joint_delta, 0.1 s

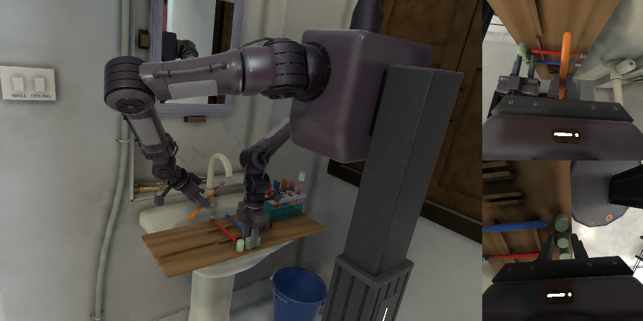R joints 65 -7 -122 82 -59 -21 91, 276 69 38, 0 -1 -100, -100 3 0, 34. L joints 70 62 -114 96 -26 25 32, 404 175 137, -2 -71 -71, 100 -2 0, 11. Torso joints 829. Base. Camera -432 693 623, 75 -58 -31, -58 -81 11

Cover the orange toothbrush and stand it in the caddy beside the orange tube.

R500500500500500500500466 L500500500500500501500489 B500500500
